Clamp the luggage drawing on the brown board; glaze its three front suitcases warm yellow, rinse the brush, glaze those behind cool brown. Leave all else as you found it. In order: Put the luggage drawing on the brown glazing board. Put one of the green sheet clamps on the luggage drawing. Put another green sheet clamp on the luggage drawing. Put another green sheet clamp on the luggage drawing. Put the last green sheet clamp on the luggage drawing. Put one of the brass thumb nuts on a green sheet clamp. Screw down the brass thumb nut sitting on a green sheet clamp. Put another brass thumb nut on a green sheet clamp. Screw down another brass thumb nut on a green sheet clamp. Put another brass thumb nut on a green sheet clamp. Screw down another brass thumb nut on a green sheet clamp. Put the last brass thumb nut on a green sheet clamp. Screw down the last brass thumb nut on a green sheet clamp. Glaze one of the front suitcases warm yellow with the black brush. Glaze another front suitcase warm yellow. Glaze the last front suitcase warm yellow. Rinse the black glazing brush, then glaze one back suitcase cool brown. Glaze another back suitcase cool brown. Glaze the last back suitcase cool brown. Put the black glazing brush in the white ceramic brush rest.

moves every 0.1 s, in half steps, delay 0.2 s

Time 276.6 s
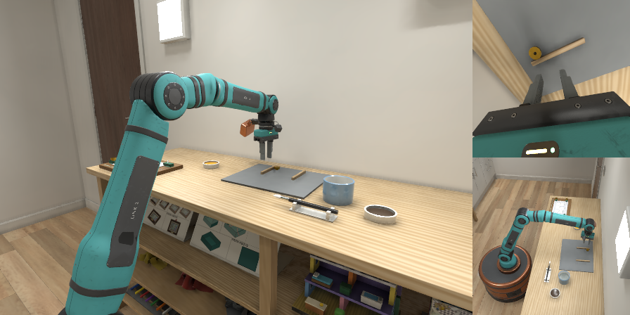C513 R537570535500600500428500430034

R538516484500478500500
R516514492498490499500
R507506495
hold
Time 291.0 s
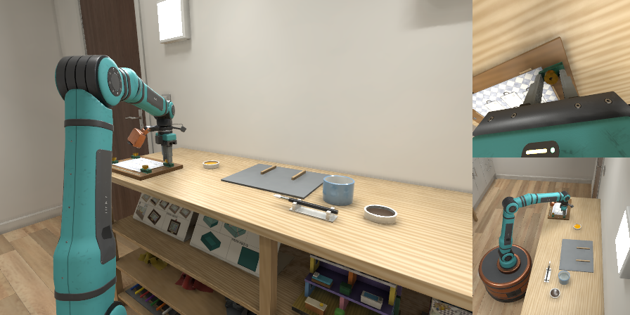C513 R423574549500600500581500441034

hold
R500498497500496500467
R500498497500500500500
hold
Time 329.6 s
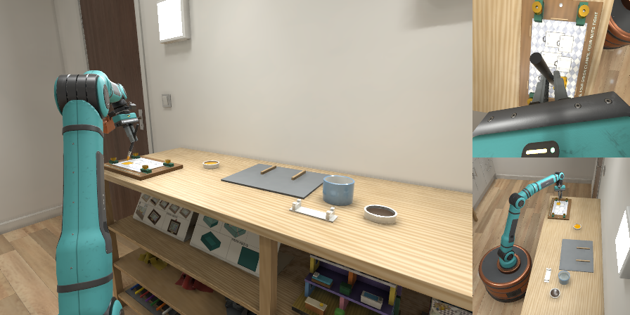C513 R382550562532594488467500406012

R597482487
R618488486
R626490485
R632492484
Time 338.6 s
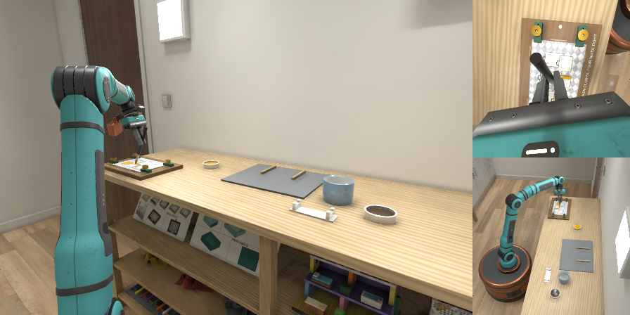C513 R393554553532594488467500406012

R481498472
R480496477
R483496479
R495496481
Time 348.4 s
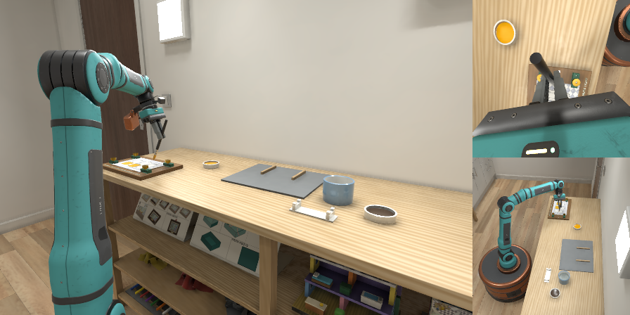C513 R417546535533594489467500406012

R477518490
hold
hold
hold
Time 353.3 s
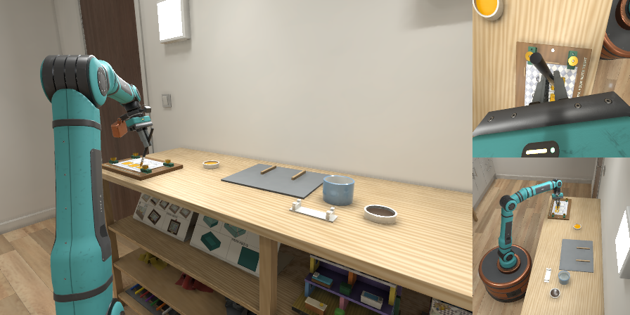C513 R406554540532594488467500406012

R523496477
R520496480
R519496492
R516498505
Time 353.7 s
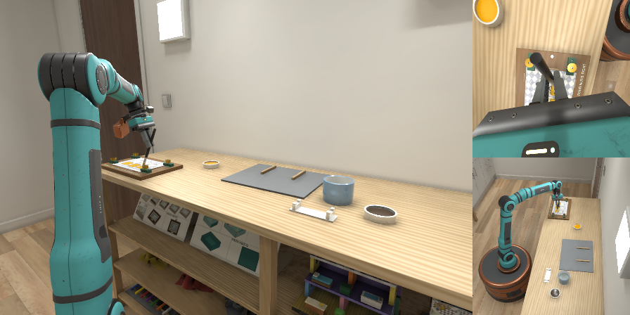C513 R409554537532594489467500406012

R504498514
R492498514
R479496514
R476496514
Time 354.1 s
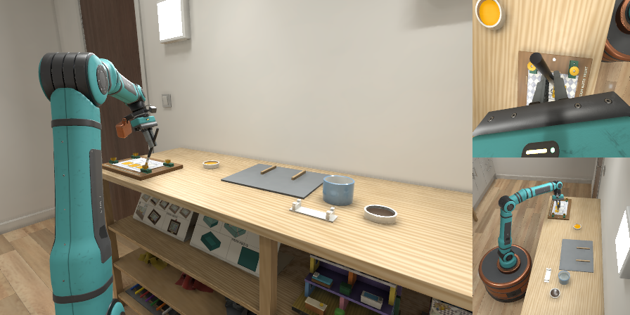C513 R411554538532594488467500406012

R476498514
R480498512
R487492507
R493484502
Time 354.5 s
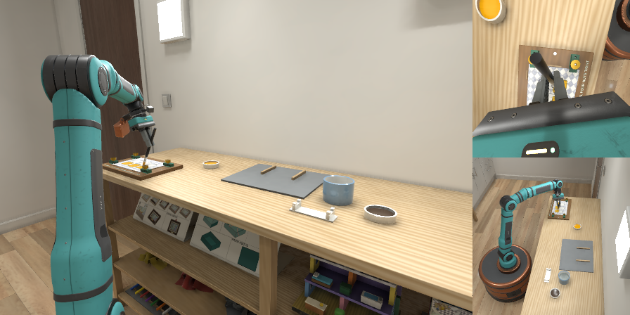C513 R407554541532594488467500406012

R498484499
hold
hold
hold
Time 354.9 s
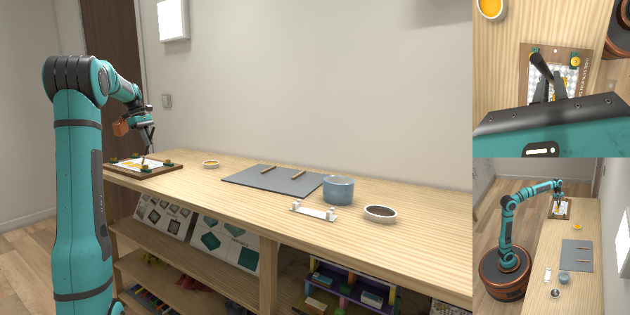C513 R406552542532594488467500406012

R501484496
R505472494
R521464486
R543466475
R573474459
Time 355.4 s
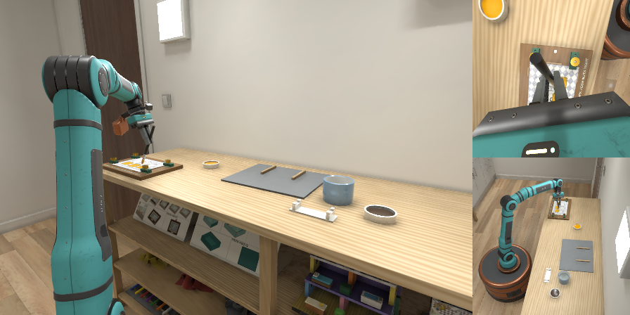C513 R406551542532594489467500406012

R600480444
R618484435
R626484431
R627484429
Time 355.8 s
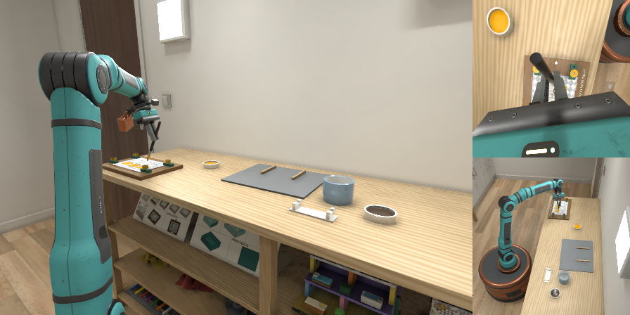C513 R419546535532594489467500406012

R627486429
R627486429
R627486429
R628486428
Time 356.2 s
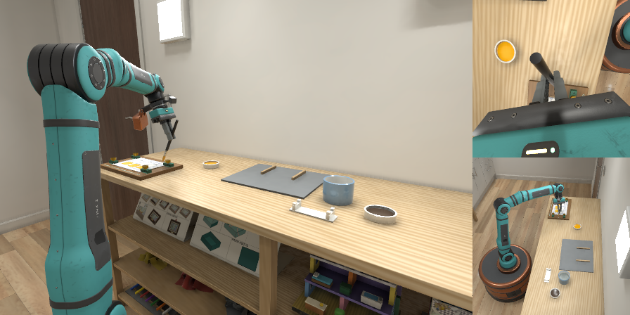C513 R440544524532594489467500406012

R630486429
R630486429
R629486431
R629486431
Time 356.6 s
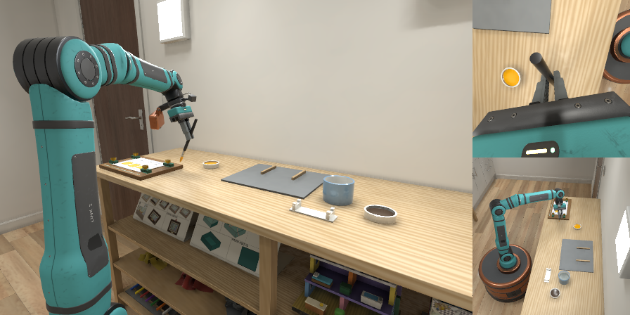C513 R462542512532594489467500406012

R629486431
R628488428
R630488429
R630488429
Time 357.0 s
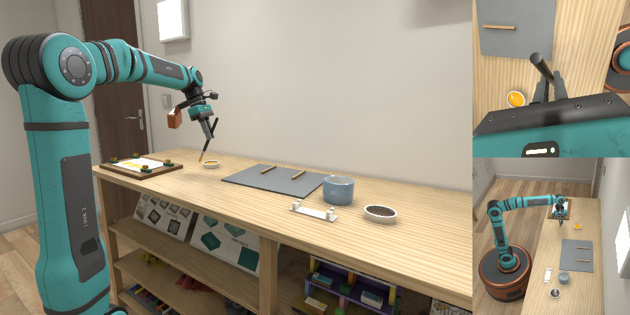C513 R483541501532594489467500406012

R630488429
R630488429
R630488429
R630488429
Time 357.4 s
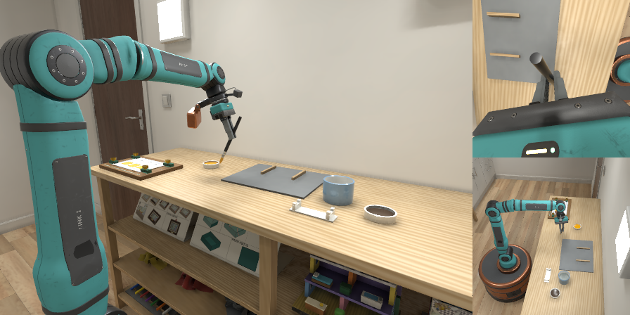C513 R505539490532594489467500406012

R629488431
R629488431
R629490431
R631490430
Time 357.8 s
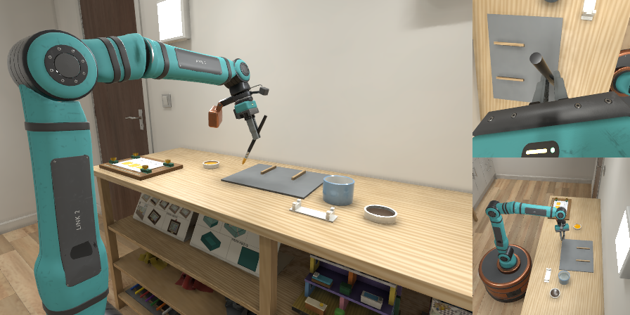C513 R524538479532594489467500406012

R631492430
R631494430
R629494431
R629496431
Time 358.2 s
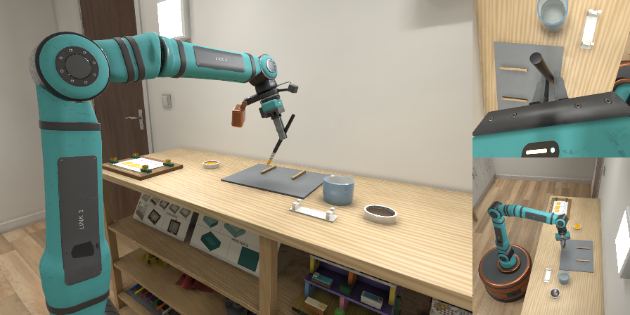C513 R548536467532594489467500406012

R629496431
R630496432
R630496432
R620498435
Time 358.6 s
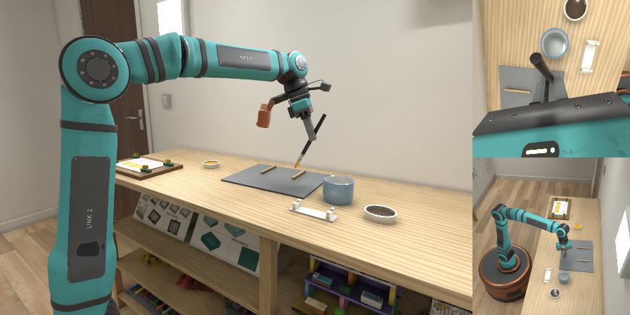C513 R569536455532594489467500406012

R606500443
R576504458
R547510473
R520510488
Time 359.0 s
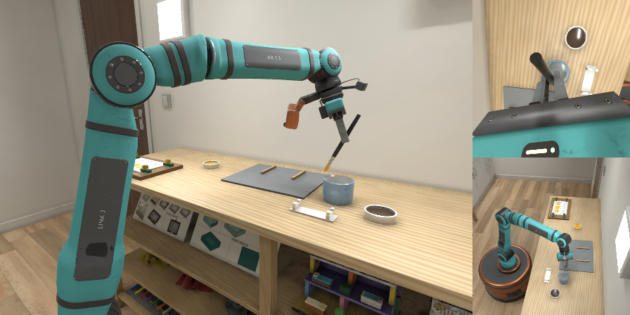C513 R589536445532594489467500406012

R507504495
hold
hold
hold
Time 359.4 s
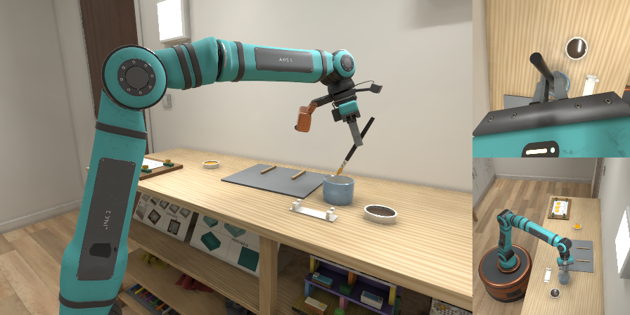C513 R594538442532594489467500406012

hold
hold
R495498503
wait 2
R497496500
hold
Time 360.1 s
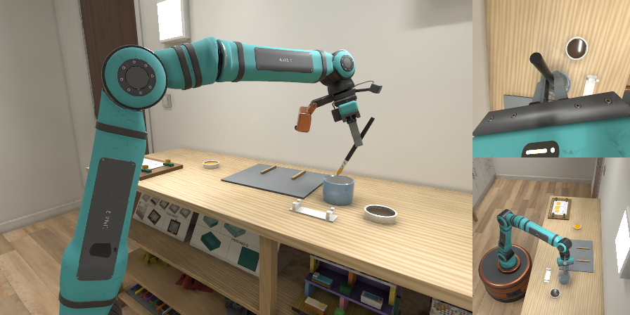C513 R594538443532594489467500406012

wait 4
R497510500
R497526500
R497552500
R497570500
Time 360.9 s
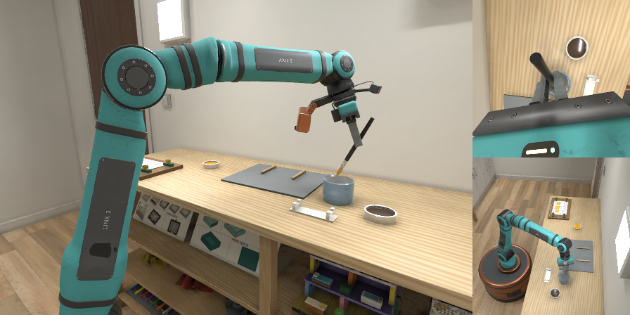C513 R594540443532594489467500406012

R503572502
R505562507
R506538512
R502516517
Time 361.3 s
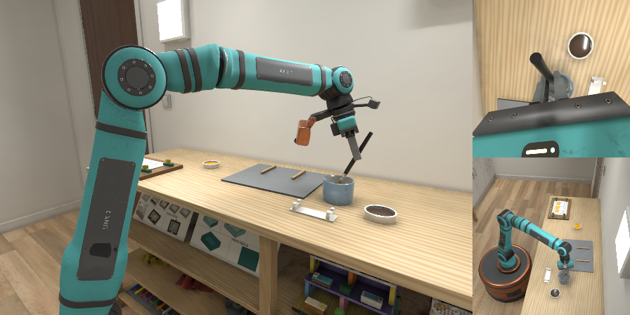C513 R594550443532594489467500406012

R492502514
R481498508
R476496499
R476496489
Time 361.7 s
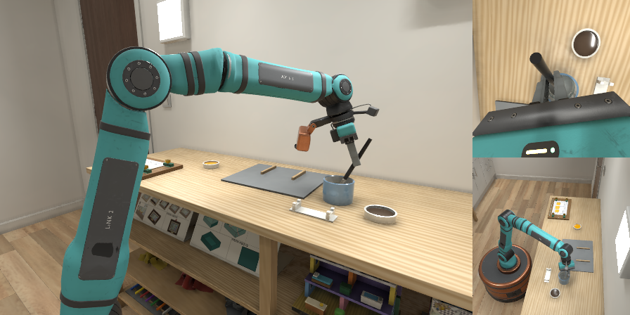C513 R594554445532594489467500406012

R482496481
R491498475
R501498476
R510498477
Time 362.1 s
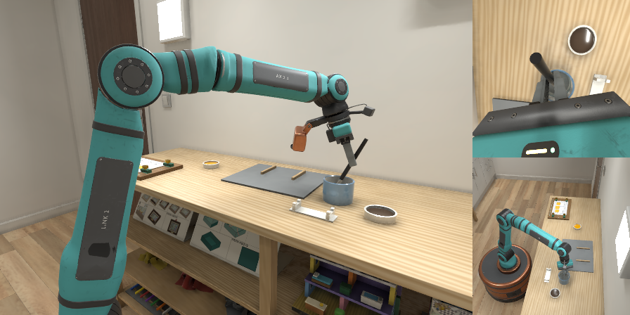C513 R591553443532594489467500406012

R518498484
R523498493
R523498506
R519496515
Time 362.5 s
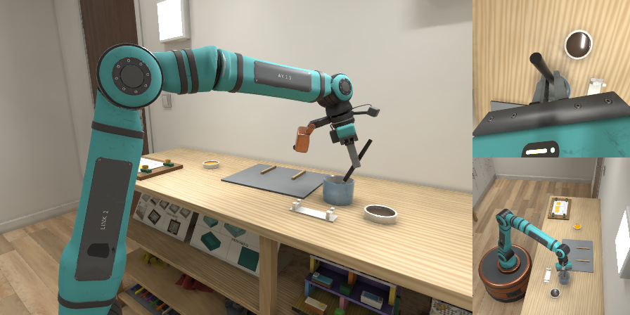C513 R593554440532594489467500406012

R510496523
R500496526
R489498524
R481496518
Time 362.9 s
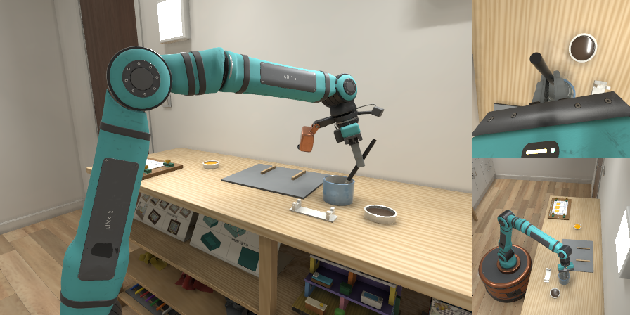C513 R596554443532594489467500406012

R474496510
R472496501
R475498490
R479496481
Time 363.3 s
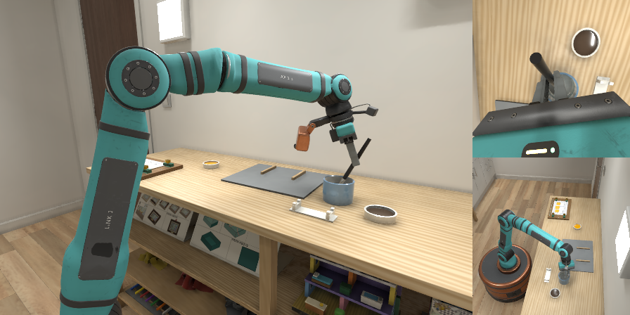C513 R594554445532594489467500406012

R491496475
R500498474
R510500477
R518498484
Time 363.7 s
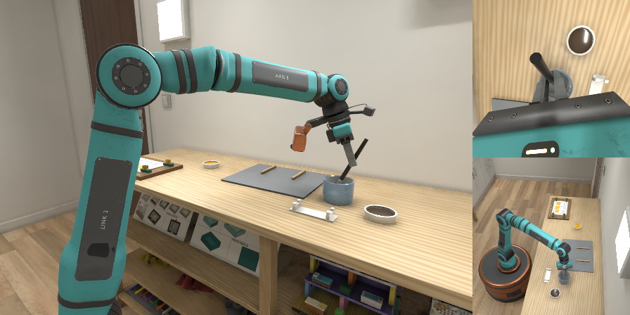C513 R591553442532594489467500406012

R523496493
R525498504
R519498515
R511496521
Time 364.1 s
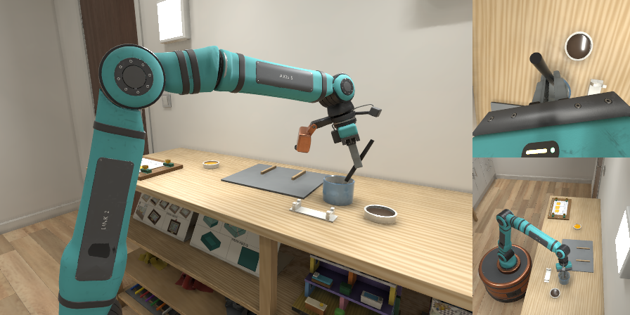C513 R595554440532594489467500406012

R498494522
R490492515
R482478504
R481462495
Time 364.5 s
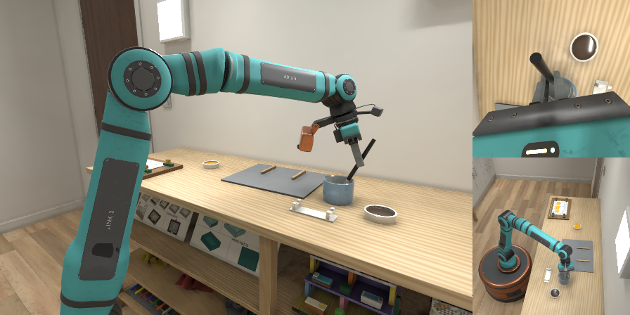C513 R596553444532594489467500406012

R485436493
R491422495
R495424496
R498442499
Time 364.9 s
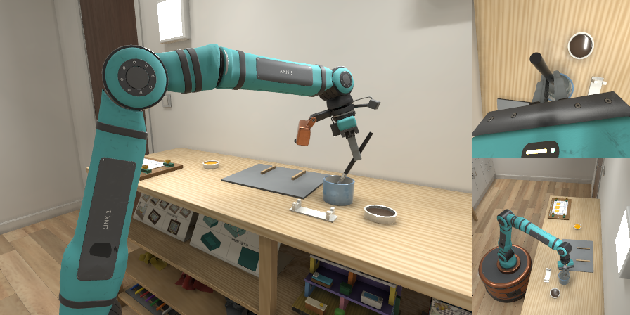C513 R594545443532594489467500406012

R498464499
hold
hold
hold
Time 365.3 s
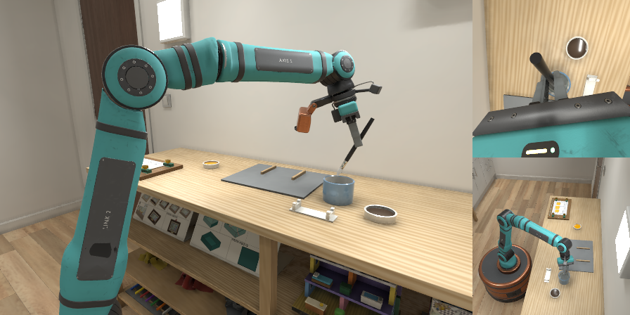C513 R594538443532594489467500406012

hold
R497486500
R500476497
R507470485
